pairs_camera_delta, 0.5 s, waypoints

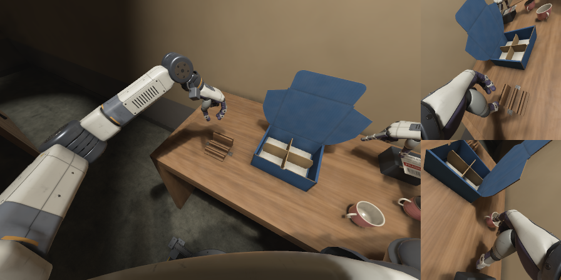R 648 25 578, 14 52 84, -74 -51 44, 71, tips 15 -12 123, 16 105 124, 6 44 74, -10 40 67, -21 39 59. L 12 -89 584, 0 65 76, -94 26 -22, 26, tips 15 -27 125, 24 -67 125, 7 -68 125, -10 -40 66, -21 -39 60. Base. Camera 1377, 0 -65 -76

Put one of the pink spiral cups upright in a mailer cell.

R: position x=-61 y=-89 z=+133 rotation rx=+7.3 ry=-9.4 rz=-18.6 grip=-7 thumb thumb_x=+0 thumb_y=+4 thumb_z=+1 index index_x=-1 index_y=-4 index_z=+2 middle middle_x=+0 middle_y=+0 middle_z=+0 ring ring_x=+0 ring_y=+0 ring_z=-1 little little_x=-1 little_y=+0 little_z=+0 | L: position x=+0 y=+0 z=+0 grip=+1 thumb thumb_x=+0 thumb_y=+0 thumb_z=+0 index index_x=+0 index_y=+0 index_z=+0 middle middle_x=+0 middle_y=+0 middle_z=+0 ring ring_x=+0 ring_y=+0 ring_z=-1 little little_x=+1 little_y=+0 little_z=-1 | base forward=+0 left=+0 turn_left=+0.0
